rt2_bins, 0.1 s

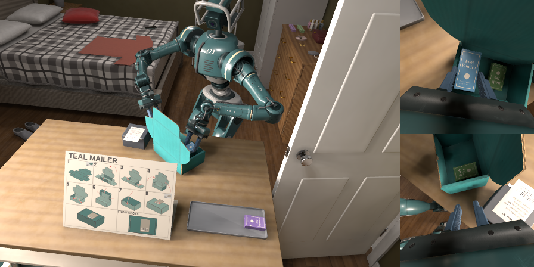R 468 78 124, -5 53 -85, 99 10 0, 28. L 429 350 114, 45 8 -89, 17 -99 0, 45. Base. Camera 1018 1156 973, -49 -62 -61, -81 58 7

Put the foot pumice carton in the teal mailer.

0 128 128 128 128 128 128 189 130 119 128 128 128 125 153 128 128 128
